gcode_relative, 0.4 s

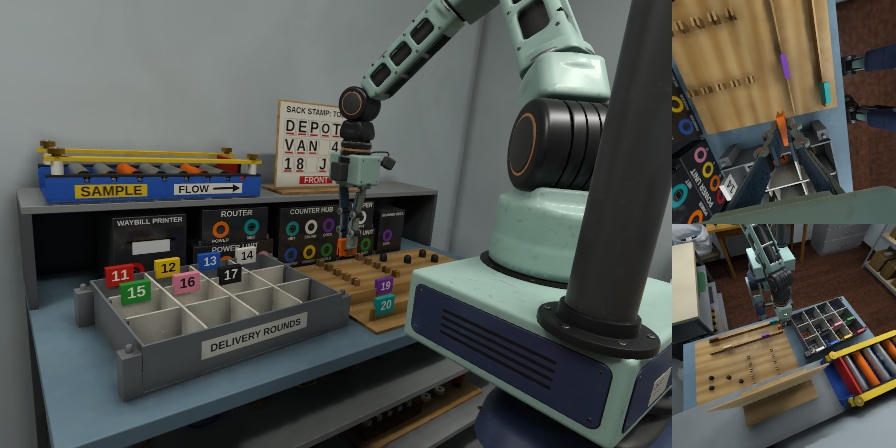R 473 -66 933, -1 0 -100, -100 -2 1, 11. Base. Camera -196 522 1171, 75 -62 -23, -62 -78 9

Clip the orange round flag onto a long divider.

G91 G1 X49.5 Y77.8 Z0.1 A0.1 B0.3 C1.2 S0.0
